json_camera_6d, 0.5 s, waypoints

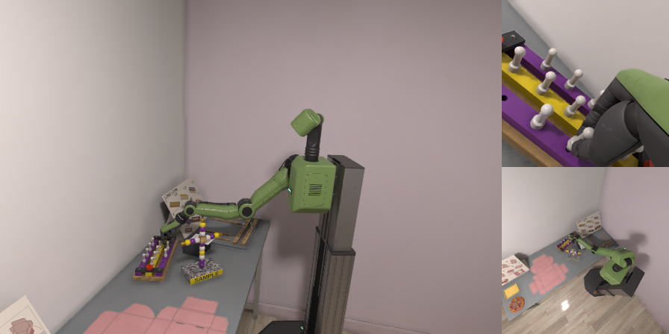R -427 397 1558, -10 96 25, -98 -5 -20, 0, tips 16 36 124, 16 55 126, 6 45 63, -10 43 56. Base. Camera 895, 6 -96 -26
{"arm": {"position": [-0.427, 0.397, 1.558], "rotation": [0.175, 0.264, -0.948, -0.979, -0.053, -0.196], "gripper": 0.000, "thumb": [0.016, 0.036, 0.124], "index": [0.016, 0.055, 0.126], "middle": [0.006, 0.045, 0.063], "ring": [-0.010, 0.043, 0.056]}, "base": [0.000, 0.000, 0.000]}

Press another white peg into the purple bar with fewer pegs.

{"arm": {"position": [-0.427, 0.403, 1.561], "rotation": [0.177, 0.262, -0.949, -0.979, -0.054, -0.197], "gripper": 0.001, "thumb": [0.018, 0.047, 0.121], "index": [0.018, 0.044, 0.122], "middle": [0.006, 0.044, 0.063], "ring": [-0.010, 0.043, 0.056]}, "base": [0.000, 0.000, 0.000]}
